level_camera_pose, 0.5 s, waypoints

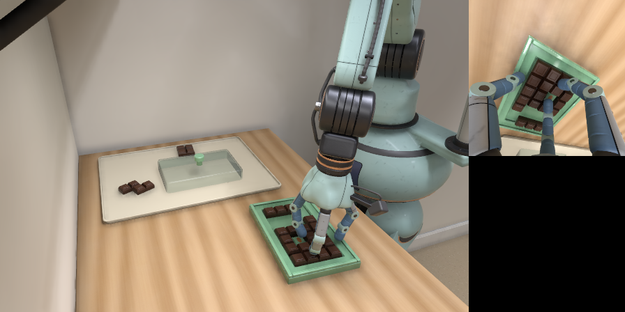R 162 448 506, -6 100 -3, -96 -7 -28, 54, tips 0 -48 146, 23 16 147, -23 16 147. Base. Camera 484, 1 48 88, 100 -2 0
R540612376494600497404493472054t500500500i500500500m500500500 B500500500

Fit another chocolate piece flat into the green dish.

R538606379494600497404494472054t500499500i501499500
